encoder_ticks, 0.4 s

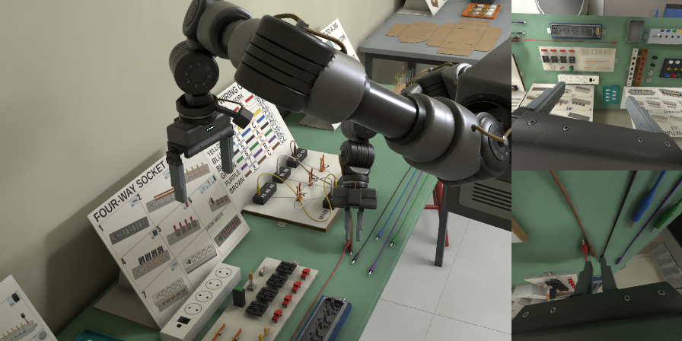R joints 60 20 -88 83 -58 9 27, 427 -10 39, -31 56 -77, -87 -49 0, 15. L joints 150 51 -142 103 -83 32 127, 450 470 429, 0 0 -100, 0 100 0, 110. Torso joints 800. Base. Camera -252 1170 998, 56 -67 -49, -78 -62 -5
2732,2272,1046,2991,1388,2147,2358,15,3756,2632,430,3220,1103,2414,3495,110,800,0,0,2048

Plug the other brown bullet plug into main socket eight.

2764,2270,1046,3043,1352,2095,2418,15,3755,2632,430,3220,1103,2414,3495,110,800,0,0,2048
